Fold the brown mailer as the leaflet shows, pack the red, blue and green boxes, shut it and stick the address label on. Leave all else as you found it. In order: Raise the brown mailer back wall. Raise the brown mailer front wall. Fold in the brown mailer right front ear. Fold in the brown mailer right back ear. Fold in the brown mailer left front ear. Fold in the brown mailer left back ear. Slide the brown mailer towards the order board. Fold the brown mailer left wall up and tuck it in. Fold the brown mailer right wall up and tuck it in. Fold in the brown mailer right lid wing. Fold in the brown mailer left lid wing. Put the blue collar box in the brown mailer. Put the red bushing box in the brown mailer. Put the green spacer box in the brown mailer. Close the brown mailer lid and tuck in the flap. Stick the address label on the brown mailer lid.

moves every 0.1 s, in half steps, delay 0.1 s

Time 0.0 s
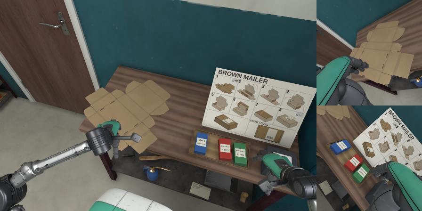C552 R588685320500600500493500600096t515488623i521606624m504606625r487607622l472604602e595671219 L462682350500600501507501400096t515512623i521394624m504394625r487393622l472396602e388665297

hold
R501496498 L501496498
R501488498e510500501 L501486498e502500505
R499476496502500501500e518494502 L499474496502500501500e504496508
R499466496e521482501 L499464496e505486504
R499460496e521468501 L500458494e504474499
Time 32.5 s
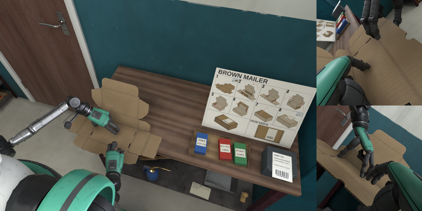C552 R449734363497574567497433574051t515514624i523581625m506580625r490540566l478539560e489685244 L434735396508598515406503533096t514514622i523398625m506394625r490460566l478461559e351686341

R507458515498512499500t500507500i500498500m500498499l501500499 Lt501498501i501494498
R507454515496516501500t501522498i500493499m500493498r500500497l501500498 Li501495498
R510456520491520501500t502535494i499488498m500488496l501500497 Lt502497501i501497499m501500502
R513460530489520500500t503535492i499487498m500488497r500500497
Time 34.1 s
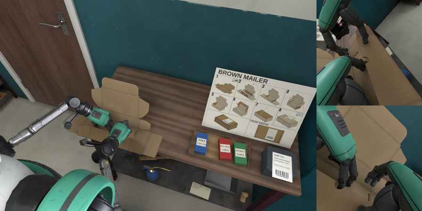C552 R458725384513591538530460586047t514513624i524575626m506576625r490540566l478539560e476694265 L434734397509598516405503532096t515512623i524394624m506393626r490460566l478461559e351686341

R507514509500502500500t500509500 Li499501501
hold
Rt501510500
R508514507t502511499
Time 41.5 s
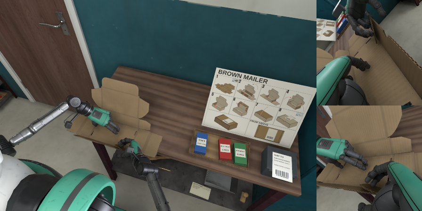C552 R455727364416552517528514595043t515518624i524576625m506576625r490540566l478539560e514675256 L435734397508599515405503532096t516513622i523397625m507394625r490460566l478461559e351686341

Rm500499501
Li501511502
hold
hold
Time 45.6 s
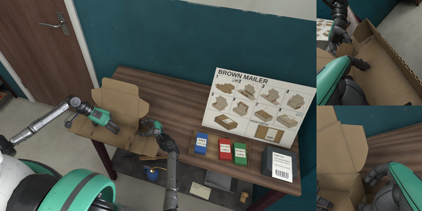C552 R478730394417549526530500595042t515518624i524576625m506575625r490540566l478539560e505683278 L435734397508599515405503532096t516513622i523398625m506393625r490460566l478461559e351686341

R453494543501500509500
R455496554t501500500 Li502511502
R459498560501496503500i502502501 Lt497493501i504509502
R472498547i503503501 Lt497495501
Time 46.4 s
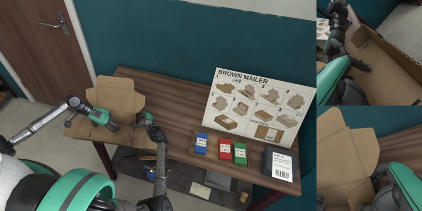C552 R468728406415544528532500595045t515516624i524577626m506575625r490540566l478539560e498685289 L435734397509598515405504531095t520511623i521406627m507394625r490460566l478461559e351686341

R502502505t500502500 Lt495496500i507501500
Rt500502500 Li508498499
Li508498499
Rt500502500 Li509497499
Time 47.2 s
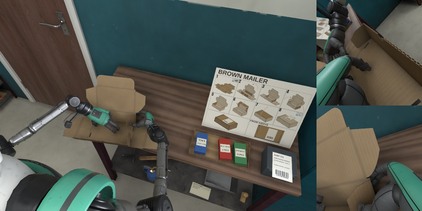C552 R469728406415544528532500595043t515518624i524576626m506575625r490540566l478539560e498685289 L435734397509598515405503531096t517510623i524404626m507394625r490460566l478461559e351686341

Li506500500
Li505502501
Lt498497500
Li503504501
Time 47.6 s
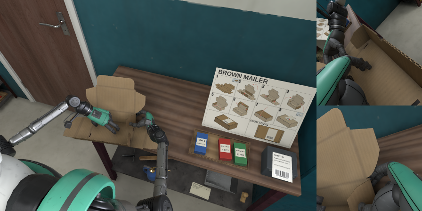C552 R469728406415544528532500595042t515518625i524576626m506575625r490540566l478539560e498685289 L435734397508599515405503531096t515510623i526401626m507394625r490460566l478461559e351686341

Li502506501
hold
Lt500497501i501507502
Rt500501500 Li500507502
Li500508502
Li499507501
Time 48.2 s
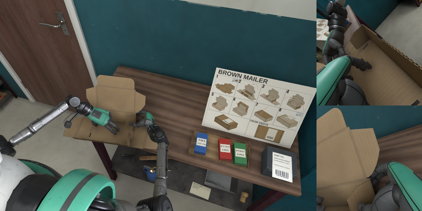C552 R469728406415544528532500595042t515518625i524576626m506575625r490540566l478539560e498685289 L435734397509599514405504532096t514511623i526401626m507394625r490460566l478461559e351686341

Li499506501
Rt500500499 Lt501496501i499506501
Lt502496500i498506501
Lt502497500
Lt502496501
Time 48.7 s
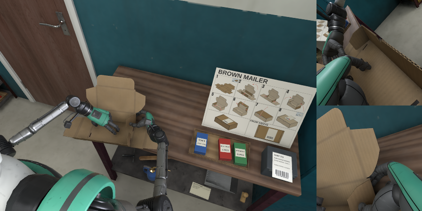C552 R469728406415544528532500595043t515518624i524576626m506575625r490540566l478539560e498685289 L434734396509599514406503533096t513511622i525401626m507394625r490460566l478461559e351686341

Lt503496501i498507501
Rt500500501
Lt504496501
Li498508502
hold
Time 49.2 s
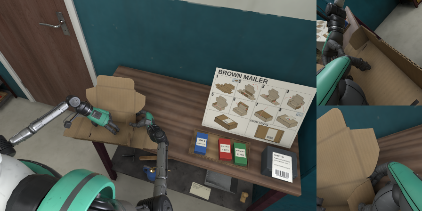C552 R469728406415544528532500595043t515518624i524576626m506575625r490540566l478539560e498685289 L435734396509599514406503533096t514511622i524400626m507394625r490460566l478461559e351686341

Lt505496501
hold
Li498509502
Li497509502
Lt506497501i497508501
Ri500500499 Li497507501
hold
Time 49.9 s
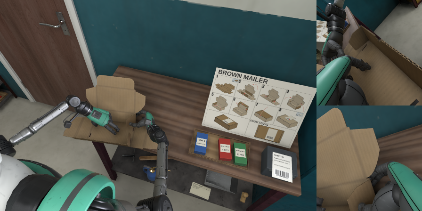C552 R469728406415544528532500595043t515518625i524576626m506575625r490540566l478539560e498685289 L435734396509599514406503534096t514511622i524401626m507394625r490460566l478461559e351686341

Rt501500500 Li497508502
Ri500500501
Li498507501
Lt506496501i499506501
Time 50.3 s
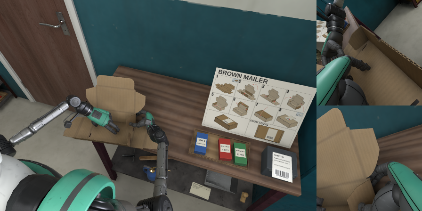C552 R469728406415544528532500595043t515518625i524576625m506575625r490540566l478539560e498685289 L435734396508599515406503534096t514511622i522401626m507394625r490460566l478461559e351686342

Li500505501
Rt500500499
hold
Lt503493503i500506502m500502500
R496500501497488501500 Lt501485503i501507500m500507500
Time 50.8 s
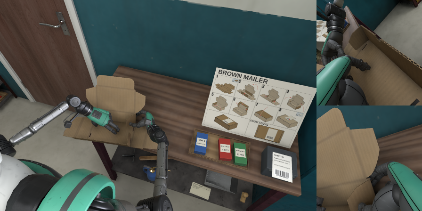C552 R469728406415544528532500595043t515517624i524576626m506575625r490540566l478539560e498685289 L435734397508599515406503534096t514511622i523400626m506394625r490460566l478461559e351686342

R490498499497472501500 Lt501482502i501510500m500512500
R495500485500472500500t500501501 Lt501484501i501510499m500512500
R506504472500482500500 Lt501483501i501514500m500512500
R525504466499488497500 Li500517501m500513500
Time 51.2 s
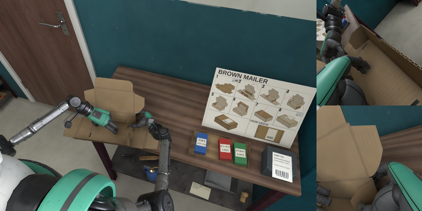C552 R467728403411544516517500598043t515518624i524576626m506575625r490540566l478539560e498684293 L435734397507599515405502533090t513507623i524399624m506404625r490460566l478461559e351686341

R543500475498490495500i500499499 Lt502486501i500519502m500513501
R550490486498484487500i500498499e537476505 L494516500t502487501i500519502m500512501
R548482492499476480500t500499500e541468515 L491494501499498504500t503487500m500511500
R539474491500472477500e540464519 L489470500497486501500t503486500i500516501m500505500
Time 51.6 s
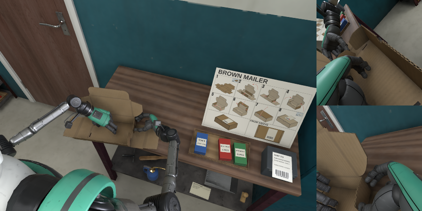C552 R475727398413549507508500600042t515519625i524576625m506576625r490540566l478539560e503682291 L435734396506599515405501532068t513496624i523407625m506418626r490460566l478461559e351686341

R530472487501472475500 L487450500499474497500t501489500i500513500m500504500e482506479
R516468480504472472500 L487442495499466496500t501490500i500503500m500507499r500500499
R499470474506474470500 L487448493499464496500t500501500m500501500
R489472473508474471500 L489452494498464495500t500499500i500502500m500499500
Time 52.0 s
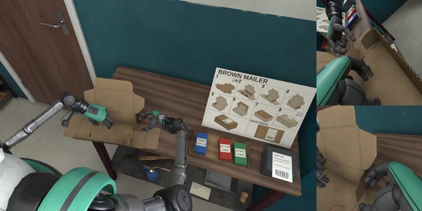C552 R481722394424565491488499599043t515518625i524576625m506576625r490540566l478539560e511675294 L432725396505599515401503515042t515482624i524422625m506426625r490460566l478461559e348687338

R486472474510474472500 L487458495496464494500t500491499i500506500m500503499r500500499l500500499
R485474478512474472500 L483466494491464495500t500499500i500501500m500499500r500500501l501500500
R481478481512476472500 L477474492489466494500t500501500i501500500m500499500r500500501
R476482485511474474500 L474482491487466495500i500499500l500500501
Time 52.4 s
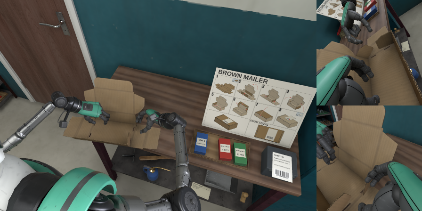C552 R478717389441579485470496595043t515518625i524576625m506576625r490540566l478539560e516671291 L429716395506599512401507489039t515480624i524425625m506426625r490460566l479461559e344689333

R475486487513474475500 L472488490485468495500
R471488492515474476500 L472490490483468494500
R470490494515474476500 L470492489482468496500
R469490493515474476500 L469494487482468496500
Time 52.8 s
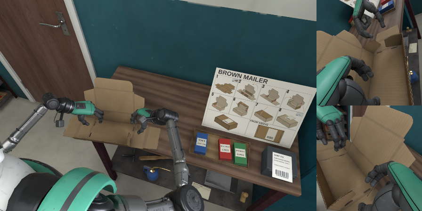C552 R474714386460590484453494588043t515518625i524576625m506576625r490540566l478539560e518669291 L424714393509600503407509465042t515482624i524424625m506424625r490460566l478461560e342690326

R469490493515474476500 L469494487483468494500e498508463
R469492493515474476500 L473494482484468492500e500510453
R468494495515472476500 L476498472484468490500
R464498500517472476500 L476500466485468488500
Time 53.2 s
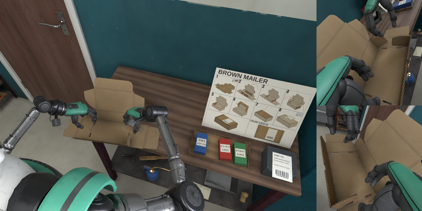C552 R468713385479597488437496577043t515518625i524576625m506576625r490540566l478539560e518668293 L418712389514599493417508444042t515482624i524424625m506424625r490460566l478461560e341692319

R458504504520472480500 L477500464486470486500
R453506507521470482500 L477500464486470486500
R453508507521470484500 L479502465485468488500
R453508507521470482500 L479500465487468489500
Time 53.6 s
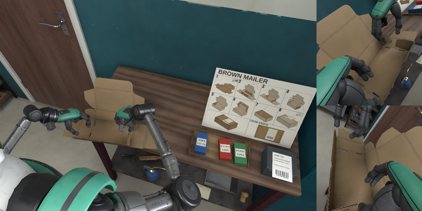C552 R460714387495600499422496562043t515518625i524576625m506576625r490540566l478539560e516668297 L413712381525596488432508427042t515482624i524424625m506424625r490460566l478461560e339692305

R455512507521470482500 L478500467488468487500e495488432
R461530509518474485500 L479500465486470486500e481482440
R470554513514480490500 L478500467486470486500e485480441
R483572513508488494500 L478500467485470488500e486478440
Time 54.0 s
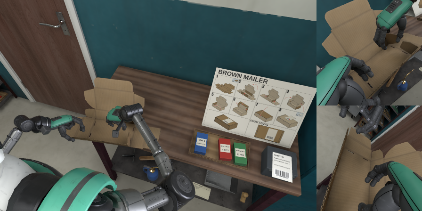C552 R452719389505599512411499545043t515518625i524576625m506576625r490540566l478539560e513670301 L409712374537592485451506413042t515482624i524424625m506424625r490460566l478461560e338690291

R493578513505496498500 L475500468484470486500e482474443
R499566508 L475504468481476482500e476472453
R499550504 L472512471478486477500
R499534502 L468516476475496474500
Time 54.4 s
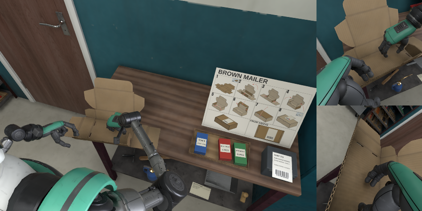C552 R451733391506599515409499542043t515518625i524576625m506576625r490540566l478539560e507674302 L405713368550585483469499405042t515482624i524424625m506424625r490460566l478461560e334685280

R500532500i500501501 L467520480476502472500
R504534499 L468522482476504472500
Rt501502500i500504501 L471522487476504472500
R507534498t501504500i500506502 L480514495481504481500
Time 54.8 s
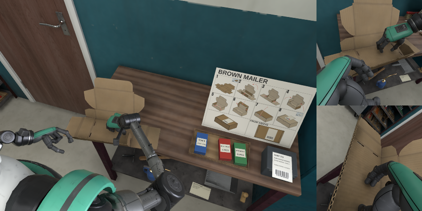C552 R449734392506598517409498542044t514515624i523572624m506576625r490540566l478539560e506674302 L398716362565570469467489406042t515482624i524424625m506424625r490460566l478461560e329681277

L491506501
Rt502505500i501507502 L501502503
Rt502506500i501509502
hold
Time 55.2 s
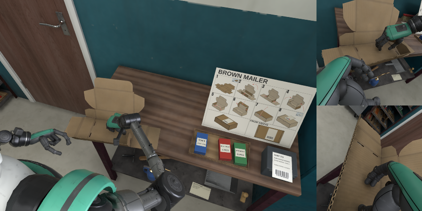C552 R449734392505598517409498542044t514515624i523572625m506576625r490540566l478539560e506675302 L397717361568564465465486407042t515482624i524424625m506424625r490460566l478461560e327680277

Rt502507500i501510502
Ri501511502 L502500507
L500502511
Rt503507500i501512502 L500502511
hold
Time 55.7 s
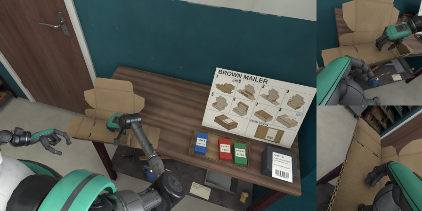C552 R450733392505598517409497542043t514516625i523573625m506576625r490540566l478539560e506674302 L397717362568564465465486407042t515482624i524424625m506424625r490460566l478461560e327680277

Rt503507499i501513501
Rt503507499
Ri501513501 L501504504499500497500
Ri501513501 L498528506496498488500
Rt503507500 L495554509491496478500
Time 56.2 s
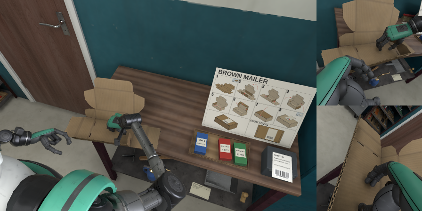C552 R450733392505598517409497542042t515517624i524574625m506576625r490540566l478539560e506674302 L397717362569563464465486407042t515482624i524424625m506424625r490460566l478461560e327680278

Ri501514502 L497560520491498478500
L499548532493500483500
L503528544495502490500
Ri501515501 L507514551
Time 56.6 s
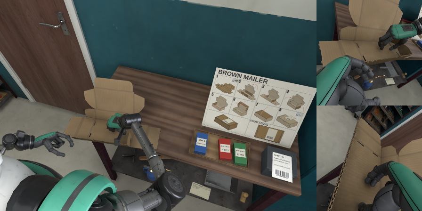C552 R450733392505598517409497542041t515519624i524574625m506576625r490540566l478539560e506674302 L397727364577551462464487408042t515482624i524424625m506424625r490460566l478461560e330684281

Ri501516501 L508504556500504500500
L509502557499504502500
Rt502502500i501517501 L512500555499508502500
L514500556500510500500
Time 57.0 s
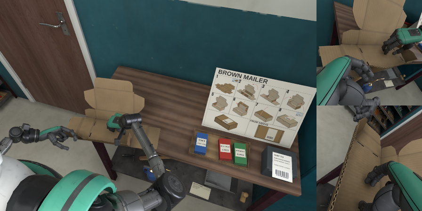C552 R450733392505598517409497542038t516522624i523574625m506576625r490540566l478539560e506674302 L398728374577549460461487409042t515482624i524425625m506425625r490460566l478461560e331687292

Rt501500500i502517500 L520498550
Rt501499500i502518500 L529498542500500500500
Rt501498500 L540500531499488502500i500498500
Rt500497500i501518501 L548500519499480502500
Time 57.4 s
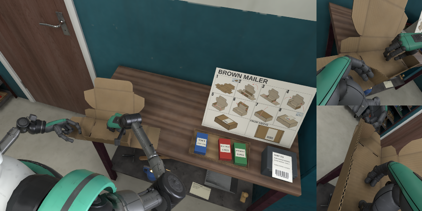C552 R450733392505598517409497542038t516522624i524574625m506576625r490540566l478539560e506674302 L402727383575549457457487411041t515482624i523426625m506425625r490460566l478461560e333690303

Rt500497501i501519501 L552500504498474499500
Rt500496501 L552500491500474500500
Rt500495501 L546500478499478502500i501498500
Ri502519501 L539500469501484504500e501492456
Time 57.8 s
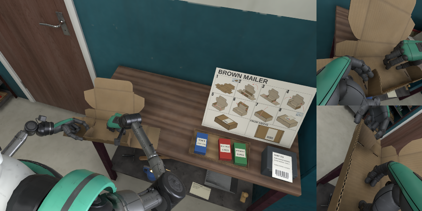C552 R450734392505598517409497542038t516522624i523574625m506576625r490540566l478539560e506674302 L412727384581550469472486405042t515482624i523424625m506425625r490460566l478461560e339691297

Rt500494501i502520501 L530500464501490504500e491488461
Rt499493501 L524500462501494504500e487488466
L515500476i500501500e491492478
Rt499492501i502521500 L507502492e492496493
